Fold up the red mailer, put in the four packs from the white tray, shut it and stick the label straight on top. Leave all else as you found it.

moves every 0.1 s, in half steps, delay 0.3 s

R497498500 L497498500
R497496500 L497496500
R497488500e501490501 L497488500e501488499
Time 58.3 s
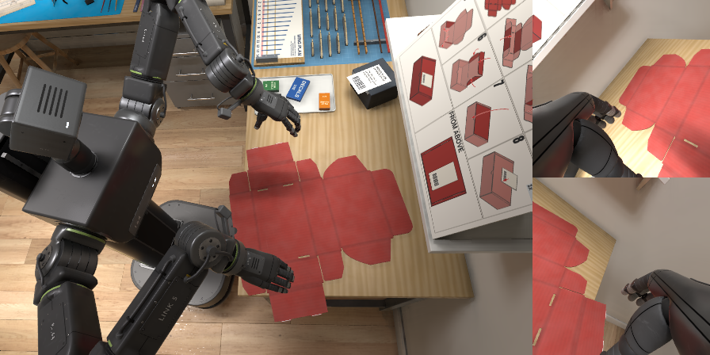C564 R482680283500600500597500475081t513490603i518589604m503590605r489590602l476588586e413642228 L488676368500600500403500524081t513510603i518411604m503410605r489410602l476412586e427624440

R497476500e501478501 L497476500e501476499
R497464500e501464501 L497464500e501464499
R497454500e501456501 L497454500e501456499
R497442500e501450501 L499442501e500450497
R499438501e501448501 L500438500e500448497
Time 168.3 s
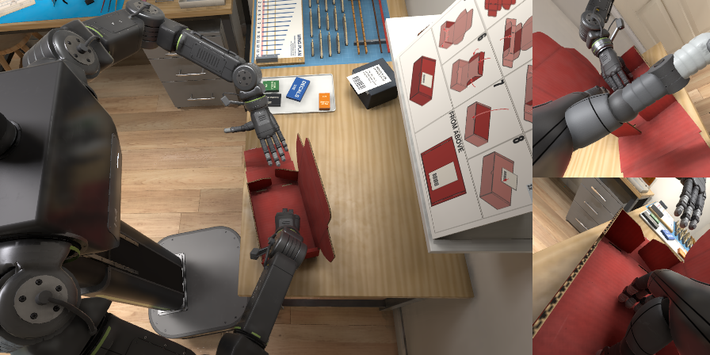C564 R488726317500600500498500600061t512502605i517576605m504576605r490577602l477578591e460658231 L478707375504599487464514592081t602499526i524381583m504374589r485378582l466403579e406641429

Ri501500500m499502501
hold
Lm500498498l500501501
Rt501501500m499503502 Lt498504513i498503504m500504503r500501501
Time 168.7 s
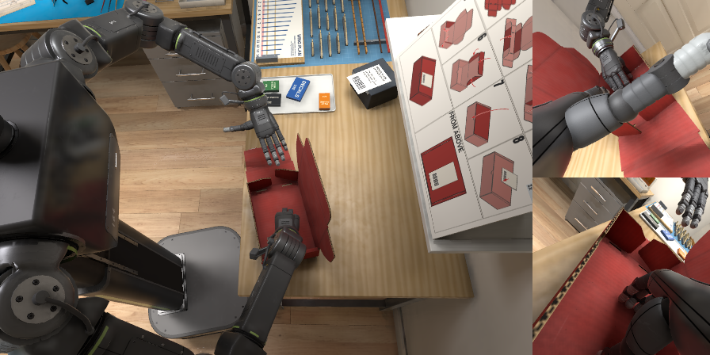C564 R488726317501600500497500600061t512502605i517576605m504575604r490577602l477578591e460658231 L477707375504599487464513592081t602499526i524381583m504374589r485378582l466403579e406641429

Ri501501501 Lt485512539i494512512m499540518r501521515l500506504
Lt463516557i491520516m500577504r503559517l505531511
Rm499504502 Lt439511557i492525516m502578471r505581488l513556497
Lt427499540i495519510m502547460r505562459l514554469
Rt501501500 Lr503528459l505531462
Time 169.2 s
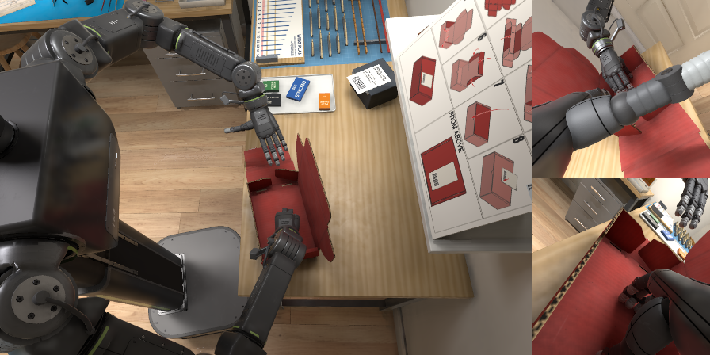C564 R488726317501600500497500600061t512502605i517576605m504575605r490577602l477578591e460658231 L477707375504599487464513592081t599505542i521385588m503385598r486384587l466406581e406641429

Lt472495506
Ri502501500 Lt490498501m500501495r500500494l503500493
Rm499504502 L501500499500496500500m500500496l501499497
R497518497499500501500 L502500496500484500500e495488507
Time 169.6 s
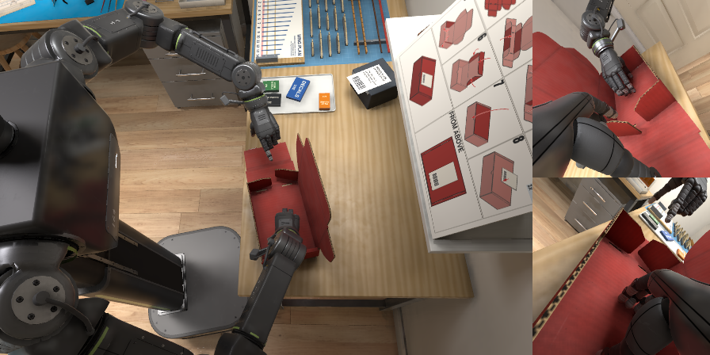C564 R488726317501600501497499600061t512502604i517576606m504576605r490577602l477578591e460658231 L477707375504599487464513592064t523513602i513410603m505463568r491466562l479468559e406641429

Rt501501500i501501499m498505501 L501502492500468500500
R498518494 L501502489501458501500
R498518494 L499500487503456500500
Ri499500500 L501500486501454499500
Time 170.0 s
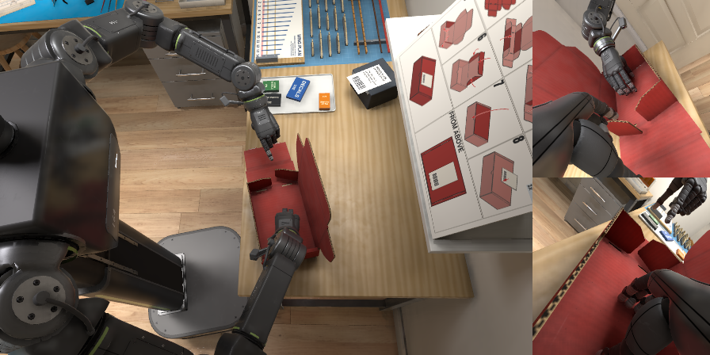C564 R488726317501600501497499600062t512502604i518577606m504575605r490577602l477578591e460658231 L477707375504599487461513591061t513511603i513411604m505464563r491466556l482467550e406641430

Rm498506502 L501500486500454500500
Rt502502501 L501500486500454500500
Ri500499500m498506502 L502500485500454500500
L504502486500454500500
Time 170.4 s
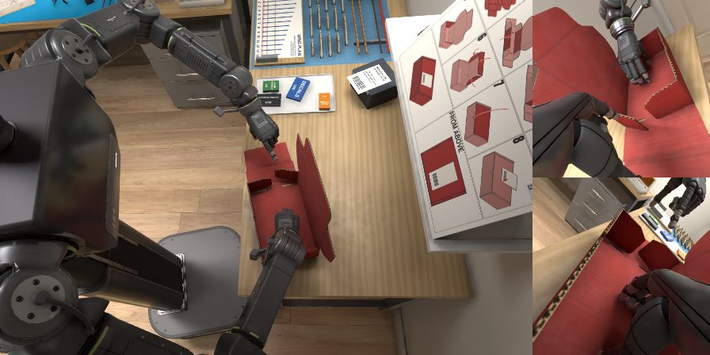C564 R488726317501600501497499600062t512502604i518577605m503576605r490577602l477578591e460658231 L478707373507599490438512578061t513511603i513411604m505463563r491466556l482467550e403638431

Rm499507501 L504502486500454500500
L502502487501454499500
L504502489503454500500
Rt503501500 L504502489503452500500
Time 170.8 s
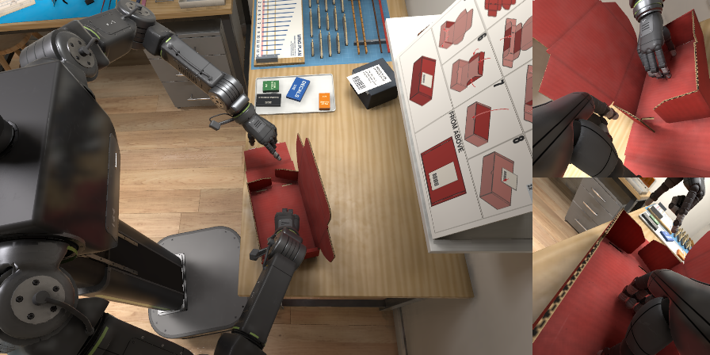C564 R488726317501600501497499600061t512502604i518576605m503576605r490577602l477578591e460658231 L478707371509599492419512557061t513511603i513411604m505463563r491466556l482467550e399642429

L504502489503452500500
Rm499507502 L504500489501452499500
L504502489503454500500
L502502487501454501500
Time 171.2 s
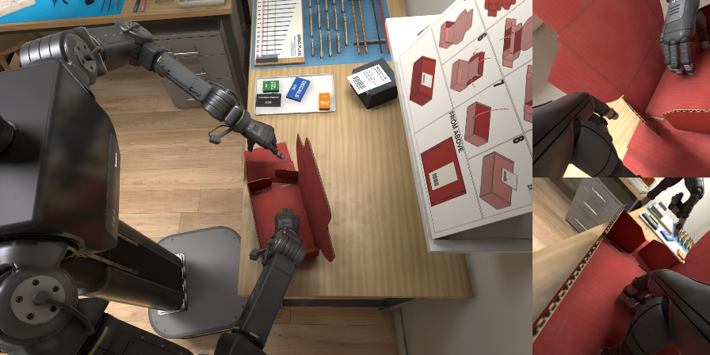C564 R488726317501600501497499600061t512503605i518576605m503576605r490577602l477578591e460658231 L478708369510599495406511532061t513511603i513411604m505463563r491466556l482467550e394652423

Rm498508502 L502506485501454501500
Rt503501501 L502518485501458501500
L502536485503464500500
L502556487503478500500
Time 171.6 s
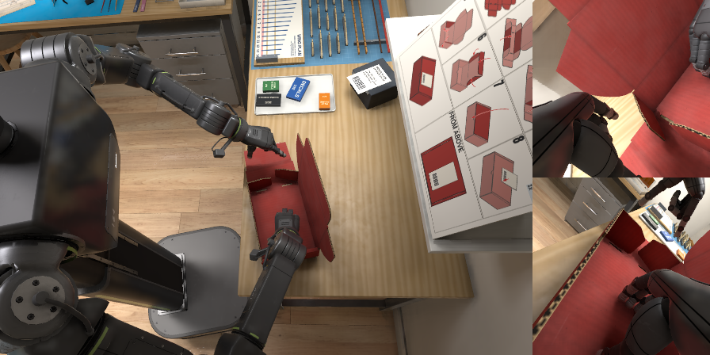C564 R488726317501600501497499600061t512502604i518576605m504576605r490577602l477578591e460658231 L479708367511599499401511504061t513511603i513411604m505463563r491466556l482467550e391662414

L502568485
Rt503500500m498508501 L505556472
L508534458
L512514447
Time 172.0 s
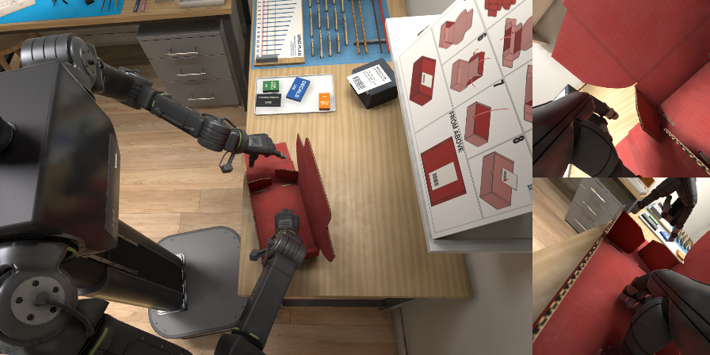C564 R488726316501600501497499600061t512503605i518576605m503576606r490577602l477578591e460658231 L479713365511599502402511482061t513511603i513411604m505463563r491466556l482467550e389670402

L512506441
L514502440
Rt504499500 L512502441e524518458
L512502441
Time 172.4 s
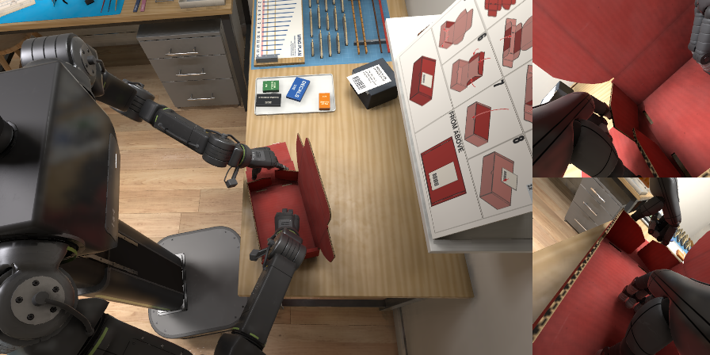C564 R488726316501600501497499600061t512503605i518576605m503576606r490577602l477578591e460658231 L480720358511599503402511481061t513511603i513411604m505463563r491466556l482467550e390675395

Rm498509500 L514500440
L514500440t502500500
L511500443i501499500
L507500462t502501500
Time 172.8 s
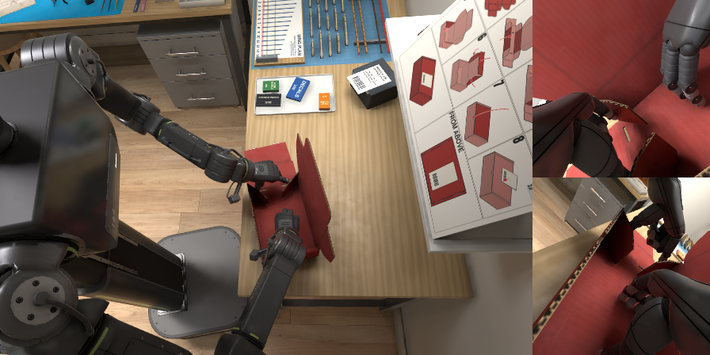C564 R488726317501600501497499600061t512503604i518576605m503576605r490577602l477578591e460658231 L482721348511599503402511481060t511510603i512411604m505463563r491466556l482467550e394678387

L503494482
Rm499507501 L501474499
L501450507t501501499
L501432513499502501500t501502499i501498499
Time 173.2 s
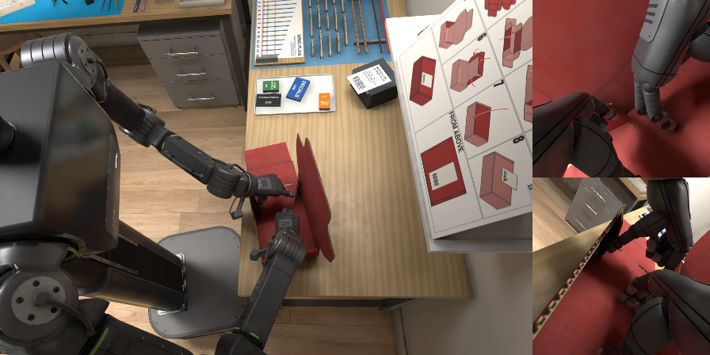C564 R488726316501600501497499600062t513503604i518576605m503578605r490577602l477578591e460658231 L484721338511599503402511481059t512509603i513412604m505464563r491466556l482467550e397680379

Rm499506501 L498430515499506501500e497500505
Rt503498500 L496448525500518500500i500499500e488494526
Rm499505502 L492472534500532500500t499500500
L492488542500540500500
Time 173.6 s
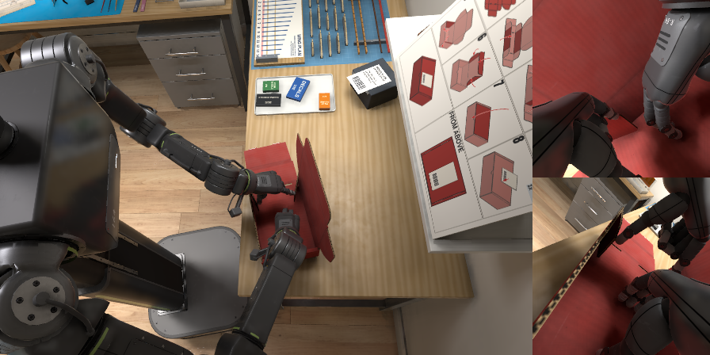C564 R489726316501600501497499600062t513503604i518576605m503578605r490577602l477578591e460658231 L484713338511599503402511481060t514510603i513411604m505463563r491466556l482467550e398680380

Rt503498501 L492496542500544500500
L492500542497544500500
L492502539497544500500
L492502539497544500500
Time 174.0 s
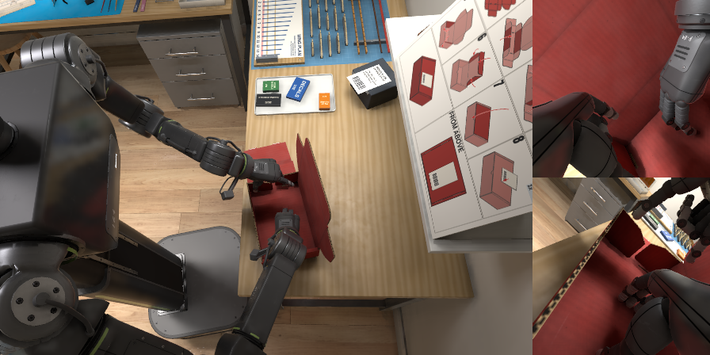C564 R489726316501600501497499600062t513503604i518576605m503578605r490577602l477578591e460658231 L483707343511599501401511497061t513511603i513411604m505463563r491466556l482467550e396678388

Rt502498500m500503501 L492500539500544500500
Rt500504500i500496501m500499500 L492500542500544500500
Rt500511500i500493501m500497500 L490500540499544501500
Rt500515500i499492501m500496500 L492502539497544500500
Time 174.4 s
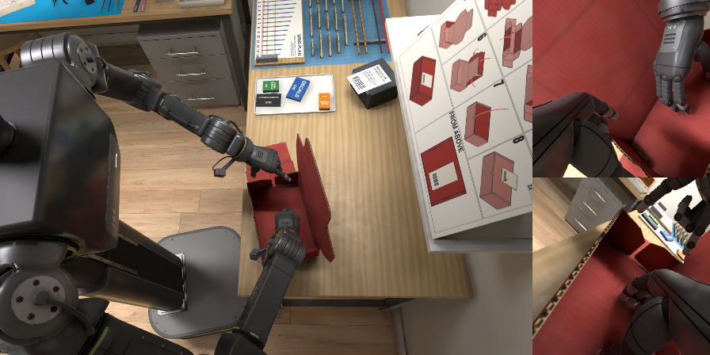C564 R489726317501600501497499600062t513502605i518576605m503577605r490577602l477578591e460658231 L482707350511599497404511525061t513511603i513410604m505463563r491466556l482467550e396670404

Rt500514500i499494500 L492500539497544500500
Rt501512500 L493500541499544501500
Rt501511500i500495500 L493500541499544501500
Rt501510500i500496500m500497500 L495502542499542501500
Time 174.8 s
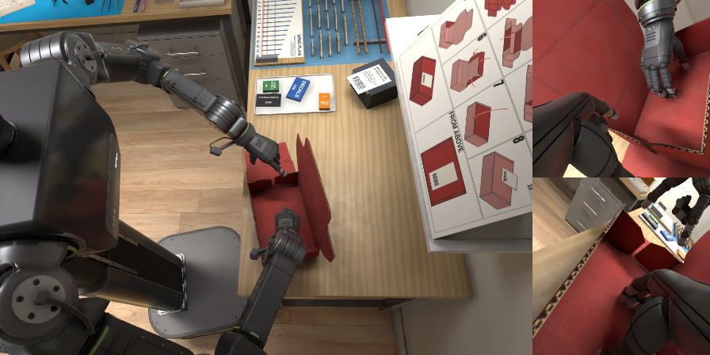C564 R488726317501600501497499600061t513502605i518574606m503577605r490577602l477578591e460658231 L480707357510599494414512550061t513511603i513410604m505463563r491466556l482467550e398658418

Rt501508500i500497500m500498500 L493502541499542501500
Rt500506500i500499500 L493502541499542501500
Rt500505500m500499500 L493500541497544500500
Rt500504500i500500501 L493500538499544499500
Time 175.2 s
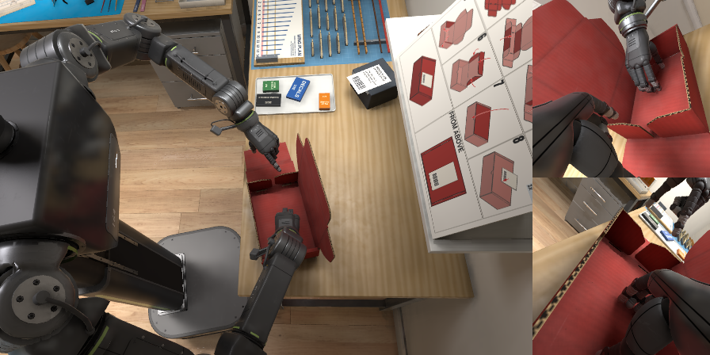C564 R488726317500600501497499600060t512502605i518574605m503576605r490577602l477578591e460658231 L478707364508599491431512571061t513511603i513410604m505463563r491466556l482467550e402646427

Rt500503500 L494498535499542499500
Ri500501500 L496498522500530500500
Rt500502501m500500501
hold
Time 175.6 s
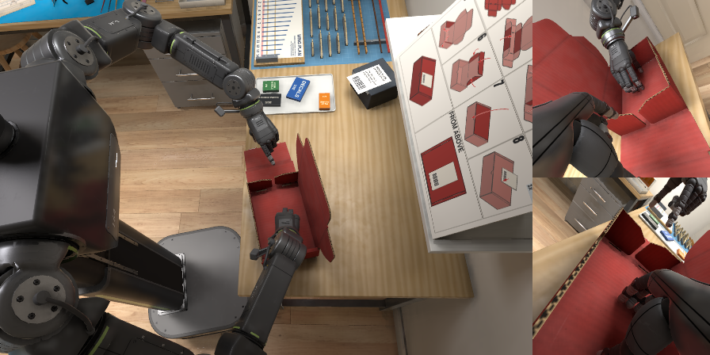C564 R488726317500600501497499600061t512502604i518574605m503576605r490577602l477578591e460658231 L477707372505599488452513587061t513511603i513410604m505463563r491466556l482467550e404641430

hold
Rt500502500
hold
hold
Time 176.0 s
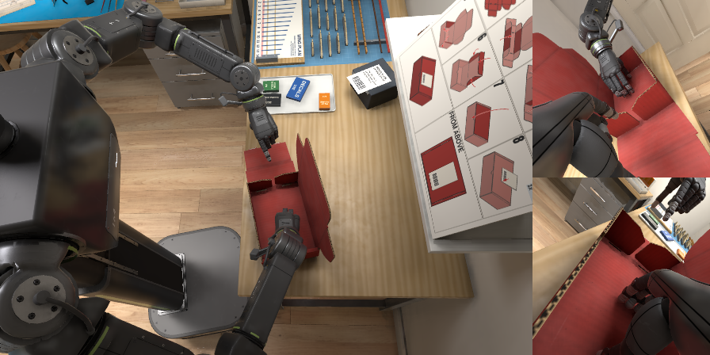C564 R488726317500600501497499600060t512502604i518574605m503575605r490577602l477578591e460658231 L476707375504599488464513592061t513511603i513410604m505463563r491466556l482467550e405641430

hold
L499500499
hold
hold
Rt500501500
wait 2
R498520494 L504512510t500491500i500506501
R498522494 L506524522503500500500t500486496i500511499
L508534530504500502500t499484489i499514492
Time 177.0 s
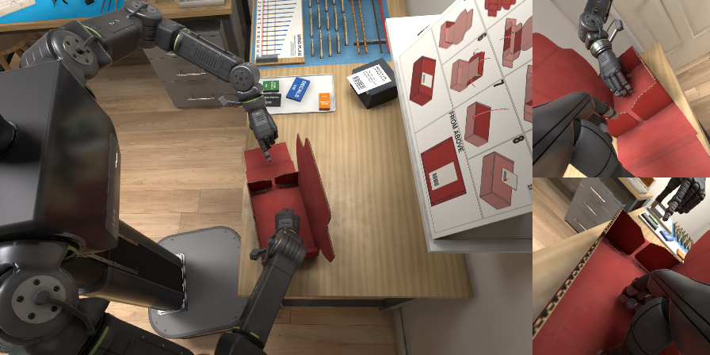C564 R488726317500600501497499600060t512502604i518574605m503575605r490577602l477578591e460658231 L476707375504599488464513592061t513511603i513410604m505463563r491466556l482467550e405641430

L509536532505500503500t500487488i500514487
L510538529505500503500t500494494i500508492
L507538523505500503500t500497499i500502500m500500499r500500499
L505536514t500499499i500500498
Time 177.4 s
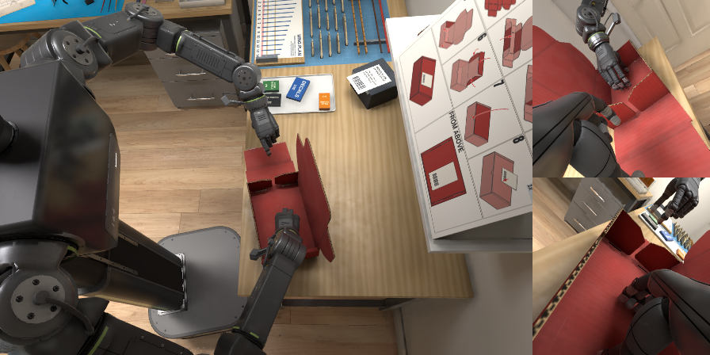C564 R488726317501600501497499600060t512502604i518574605m503575605r490577602l477578591e460658231 L477711379503599489464511593037t513494596i513426600m505464563r491466556l482467550e406642429

L504534510504500502500t500500499i500500499
L501534504t500496499i500504498m500500499r500500499l501500499
L500536503503500500500t500492499i501508498m500500497r500500497l501500498
L500536500503500500500t500501500i500498500m500500501r500500501l500500501
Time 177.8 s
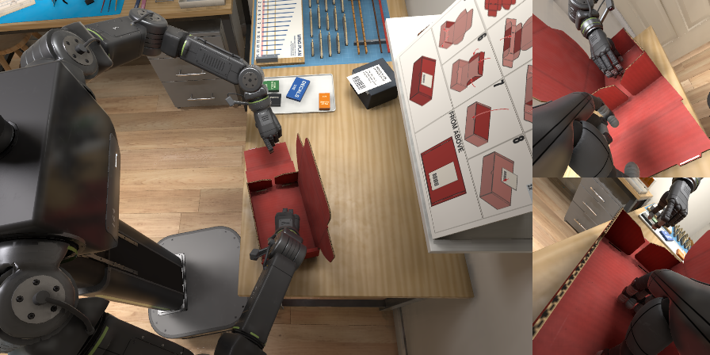C564 R488726317500600501497499600060t512502604i518574605m503575605r490577602l477578591e460658231 L478718383501600491464509593030t513490592i513431594m505463562r491466555l482467550e407645427

L500532500t500502499i500498499l500500501
L500522500r500500502
Lt500501499
hold
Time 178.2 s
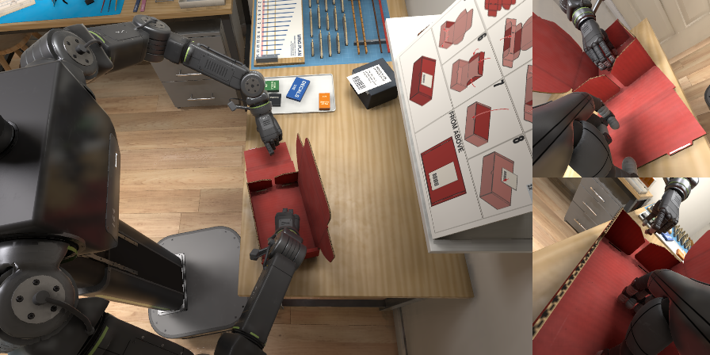C564 R488726317500600501497499600060t512502604i518574605m503575605r490577602l477578591e460658231 L478724383501600493464507593026t513487592i513433593m505464561r491466555l482467549e408648425

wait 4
L501500501
hold
hold
L501500499
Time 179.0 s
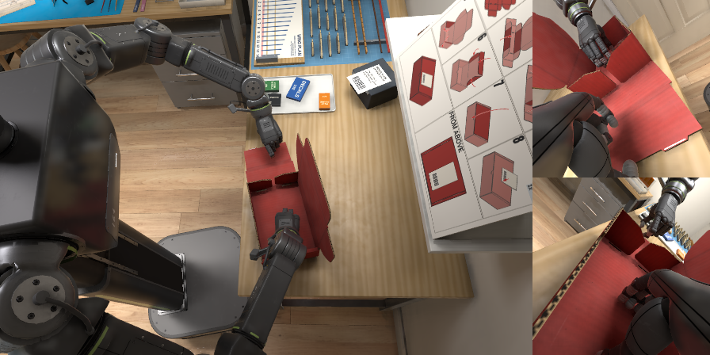C564 R488726317500600501497499600060t512502604i518574605m503575605r490577602l477578591e460658231 L478726384501600493464507593028t513489591i513433592m505463563r491466556l482467550e409650423

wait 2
L500508497
L500518497
L500524497
L502524496
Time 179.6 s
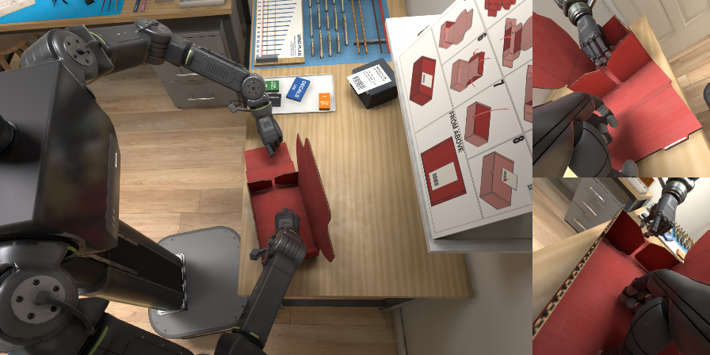C564 R488726317500600501497499600060t512502604i518574605m503575605r490577602l477578591e460658231 L478726384501600493464507593028t513489591i513433592m505463563r491466556l482467550e409650423

L502518493
L502510490
L502510487
L502510485499500499500
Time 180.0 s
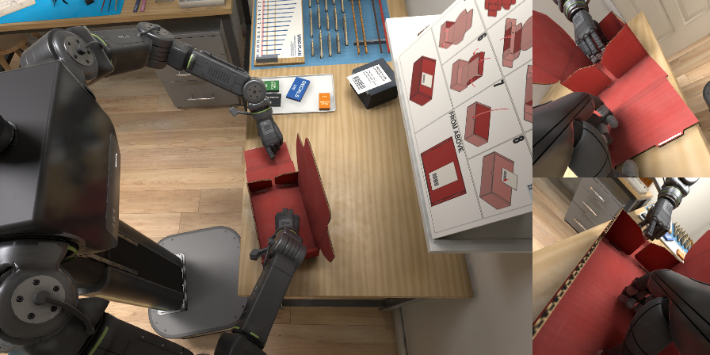C564 R488726317500600501497499600060t512502604i518574605m503575605r490577602l477578591e460658231 L478730383501600493464507593028t513489590i513433591m505463563r491466556l482467550e409652422

L501506489488500495500i499499500e497506497
L499502493476500491500i499498500
L500500497465500488500i500499500
L500498497463500488500t501500500
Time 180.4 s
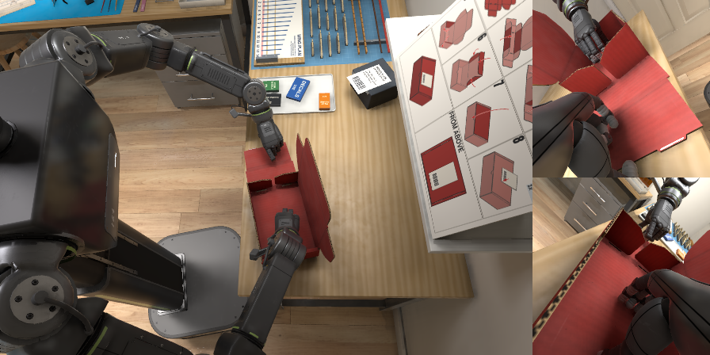C564 R488726317501600501498499600060t512502604i517574605m503575605r490577602l477578591e460658231 L478730382502600493464507593028t512489590i513433591m505463563r491466556l482467550e410652421

L500494497464498486500
L500490497467498487500
L500488497468500488500t502499500
L500484497471500488500
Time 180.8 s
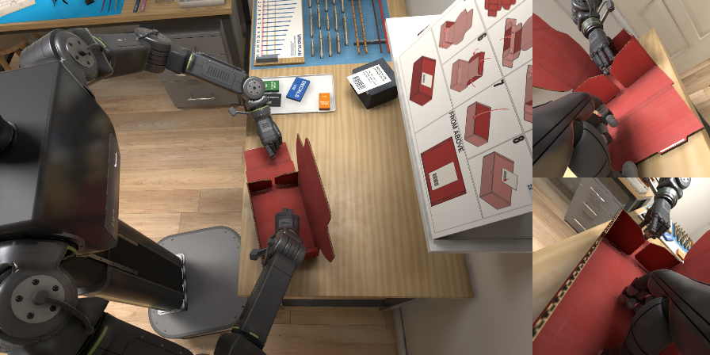C564 R488726317501600501498499600060t512501604i517574605m503575605r490577602l477578591e460659231 L478728382508596475465527590029t512490591i513432591m505463563r491466556l482467550e407654420

R498522494 L500482494475500490500
L500482494479500492500t502497499
L502488493485500495500
hold
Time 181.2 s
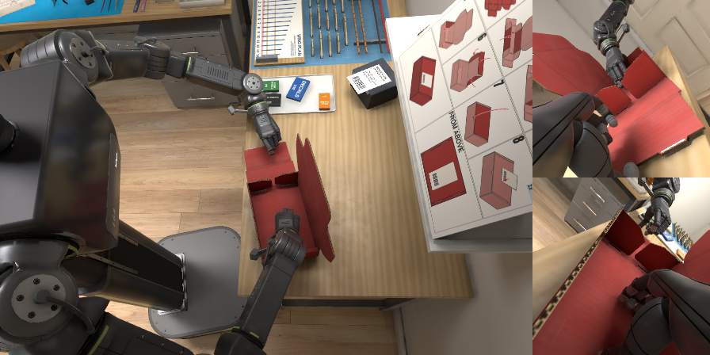C564 R488726317500600501497499600060t512501604i518574605m503574605r490577602l477578591e460659231 L479726382516589458467545583031t513491591i513432591m505463563r491466556l482467550e405658417

Lt501496499
hold
Lt501496499
L501498489
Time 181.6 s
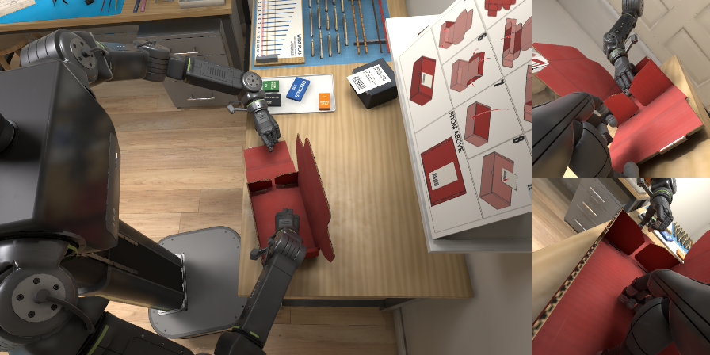C564 R488726317500600501497499600060t512501604i518574605m503574605r490577602l477578591e460658231 L479724382518585451469552579030t513490591i513432591m505463563r491466556l482467550e405659416

L502488485
L504478480
L506472476t501496499
L506470473
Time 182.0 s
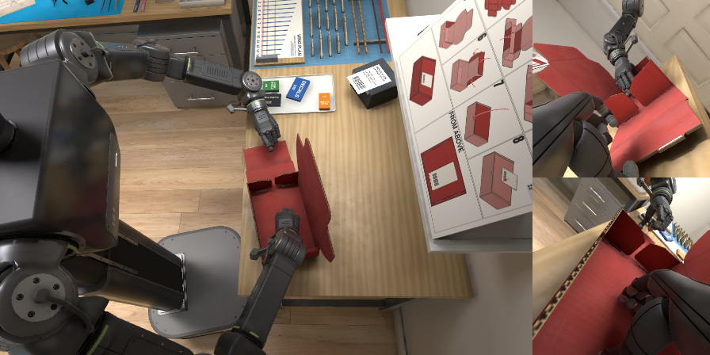C564 R488726317500600501497499600060t512501604i518574605m503574605r490577602l477578591e460658231 L478724382518585451469552579029t513489591i513432591m505463563r491466556l482467550e405659416

L506472468
L506476465
L508480461
L508484461e503496503
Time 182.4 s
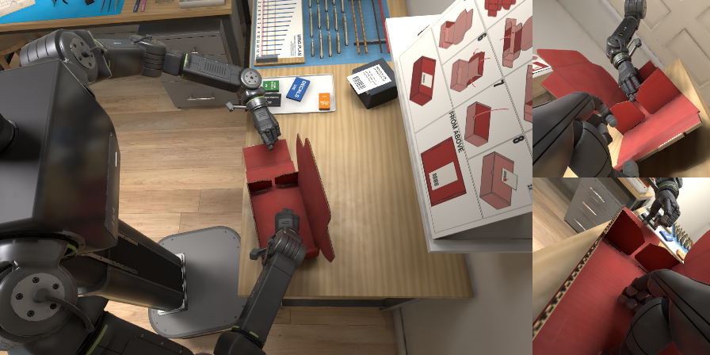C564 R488726317501600501498499600060t512501604i517573605m503574605r490577602l477578591e460658231 L479718380518586451468552579028t513488590i513432591m505463563r491466556l482467550e403657418

L508492469t501500500
L504500483t501502500
L501506504t500503501
L496508522497500500500t500504501
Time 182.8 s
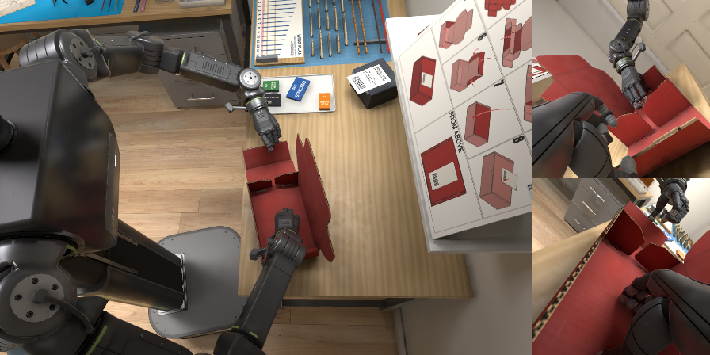C564 R488726317501600501498499600060t512501604i517574605m503574605r490577602l477578591e460658231 L480713375518585451468552579024t513485589i513432591m505463563r491466556l482467550e402656420

L494508532496500498500t500504501
L494504535
L495502528
hold
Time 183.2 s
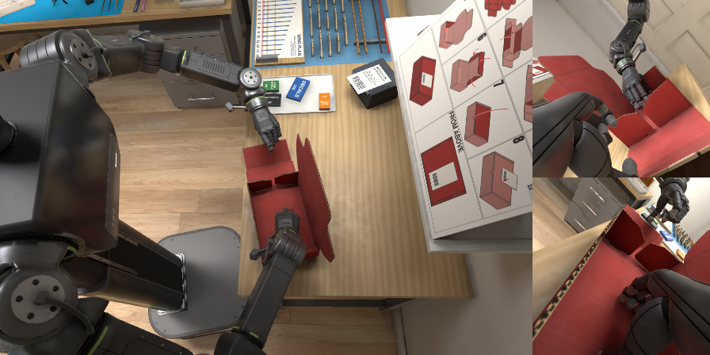C564 R488726317500600501498499600060t512501604i518574605m503575605r490577602l477578591e460658231 L480714377518585451468553579027t514488590i513432591m505463563r491466556l482467550e402655420

Lt499500500
hold
hold
Lt500500501i500500502
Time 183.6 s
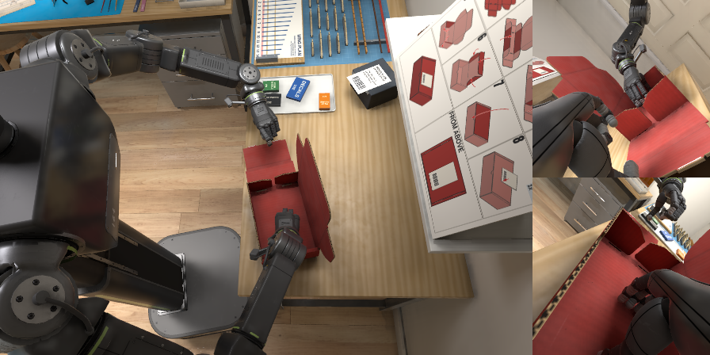C564 R488726317501600501497499600060t512501604i518574605m503575605r490577602l477578591e460658231 L479714381519584450469554578029t514489591i513432591m505463563r491466556l482467550e402655421

Lt501503507i500495508m500499510r500500502l500501501
Lt503510511i502487512m499492526r500499520l501503511
Lt500517511i502482510m498468539r498478542l499492532
Lt498517506i504486504m499450531r497452542l496465539
Lt501510502m500457515r497451524l493445522
Lt499504500i503499500r500465504l495455503
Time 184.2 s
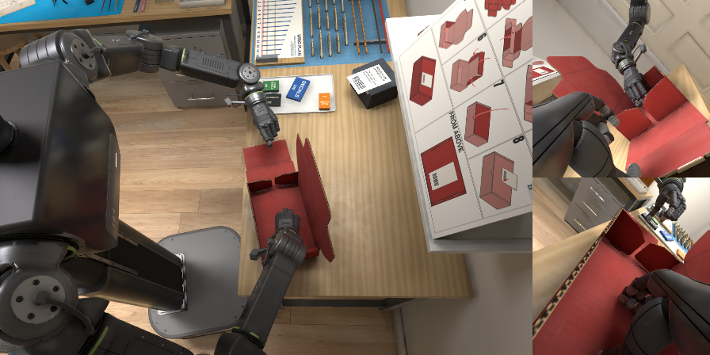C564 R488726317500600501497499600060t512501604i518574605m503575605r490577602l477578591e460658231 L479714381519584450469554578037t514493597i513425600m505463575r492468562l482469553e402655421

Lt499501500m500492499r501485499l499481496
Lr501493499l500494498
L501506499497500500500t500501500
L501516499496500498500l500498499
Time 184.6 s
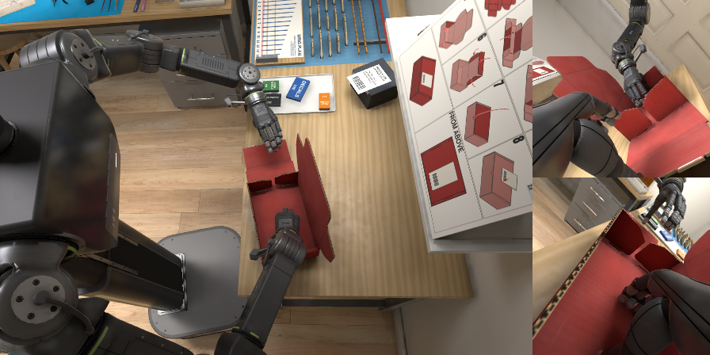C564 R488726317500600501497499600060t512501604i518574605m503575605r490577602l477578591e460658231 L479714381519584450469554578081t514509604i517413605m504413606r489417603l476420589e402655421

L501526499493500498500r500499500l500498499
L501530499493500498500
L503526492493500498500
L505514482495500497500
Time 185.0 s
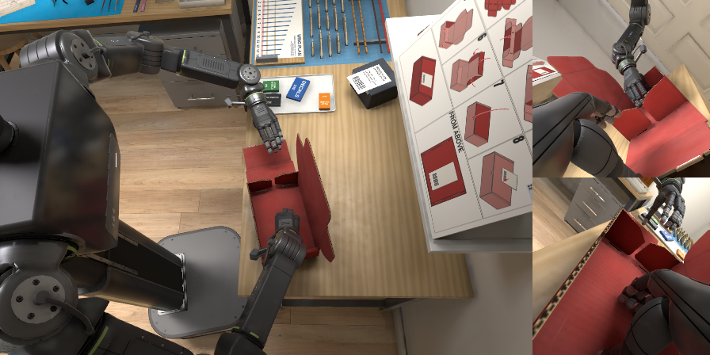C564 R488726317500600501497499600060t512501604i518574605m503575605r490577602l477578591e460658231 L479715381519583448469555578081t513511603i518411604m503411605r489411602l476414587e402656420

L506504473495500497500
L506498468493500498500
L506488468490500498500
L506478471488500495500
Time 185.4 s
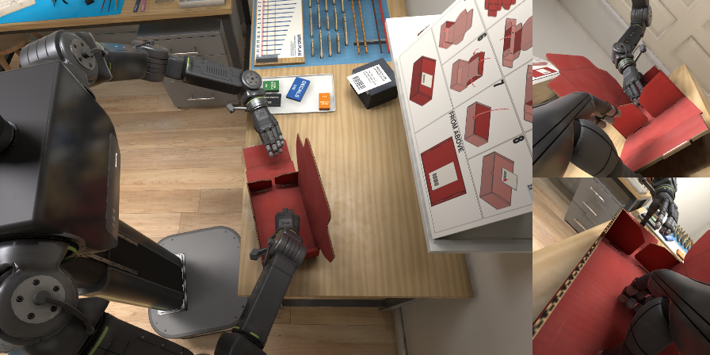C564 R488726317500600501497499600060t512501604i518574605m503575605r490577602l477578591e460658231 L479719380521581445470559575081t513511603i518411604m503411605r489410602l476413586e404660416

L506468471488500495500t501494502
L507462472t501494502e490492509
L506456473t500496502
L508450469501500501500t500497501
